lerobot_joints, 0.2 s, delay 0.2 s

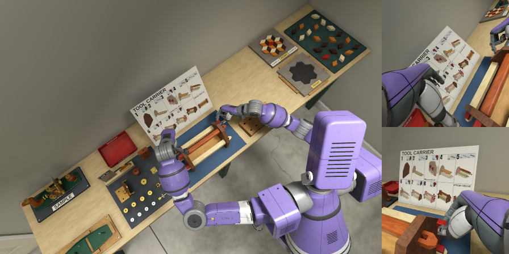R joints 86 0 -49 81 44 -67 53, 569 194 121, -18 57 -80, 96 29 0, 1, tips 18 35 124, 16 58 125, 6 45 63, -10 43 56. L joints 98 77 -38 85 88 -84 -10, 514 464 243, 0 0 -100, -97 26 0, 60, tips 15 4 124, 15 -98 125, 6 -43 74, -10 -40 66. Torso joints 389. Base. Camera 119 443 1349, 36 -7 -93, -37 -92 -8
{"right_j1.pos": 86.3, "right_j2.pos": -0.1, "right_j3.pos": -48.8, "right_j4.pos": 81.3, "right_j5.pos": 44.0, "right_j6.pos": -67.4, "right_j7.pos": 52.9, "right_grip.pos": 1, "right_thumb_x.pos": 17.8, "right_thumb_y.pos": 34.9, "right_thumb_z.pos": 123.9, "right_index_x.pos": 15.9, "right_index_y.pos": 58.0, "right_index_z.pos": 124.9, "right_middle_x.pos": 6.5, "right_middle_y.pos": 44.6, "right_middle_z.pos": 62.7, "right_ring_x.pos": -10.1, "right_ring_y.pos": 43.1, "right_ring_z.pos": 55.9, "left_j1.pos": 98.3, "left_j2.pos": 76.6, "left_j3.pos": -38.2, "left_j4.pos": 84.7, "left_j5.pos": 88.2, "left_j6.pos": -84.0, "left_j7.pos": -9.9, "left_grip.pos": 62, "left_thumb_x.pos": 15.2, "left_thumb_y.pos": 3.7, "left_thumb_z.pos": 124.2, "left_index_x.pos": 15.3, "left_index_y.pos": -98.1, "left_index_z.pos": 125.3, "left_middle_x.pos": 6.1, "left_middle_y.pos": -43.5, "left_middle_z.pos": 74.3, "left_ring_x.pos": -9.9, "left_ring_y.pos": -40.1, "left_ring_z.pos": 66.4, "t1.pos": 388.9, "forward.pos": 0.0, "left.pos": 0.0, "turn_left.pos": 0.0}

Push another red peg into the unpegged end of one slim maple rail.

{"right_j1.pos": 87.1, "right_j2.pos": -0.4, "right_j3.pos": -48.5, "right_j4.pos": 81.3, "right_j5.pos": 44.1, "right_j6.pos": -68.3, "right_j7.pos": 53.2, "right_grip.pos": 0, "right_thumb_x.pos": 16.8, "right_thumb_y.pos": 53.4, "right_thumb_z.pos": 116.9, "right_index_x.pos": 18.9, "right_index_y.pos": 40.0, "right_index_z.pos": 116.9, "right_middle_x.pos": 6.5, "right_middle_y.pos": 45.6, "right_middle_z.pos": 61.7, "right_ring_x.pos": -10.1, "right_ring_y.pos": 44.1, "right_ring_z.pos": 54.9, "left_j1.pos": 98.3, "left_j2.pos": 76.6, "left_j3.pos": -38.2, "left_j4.pos": 84.7, "left_j5.pos": 88.2, "left_j6.pos": -84.0, "left_j7.pos": -9.9, "left_grip.pos": 62, "left_thumb_x.pos": 15.6, "left_thumb_y.pos": 3.7, "left_thumb_z.pos": 124.0, "left_index_x.pos": 15.2, "left_index_y.pos": -98.1, "left_index_z.pos": 125.3, "left_middle_x.pos": 6.1, "left_middle_y.pos": -43.5, "left_middle_z.pos": 74.4, "left_ring_x.pos": -9.9, "left_ring_y.pos": -40.1, "left_ring_z.pos": 66.5, "t1.pos": 388.8, "forward.pos": 0.1, "left.pos": 0.0, "turn_left.pos": 0.0}
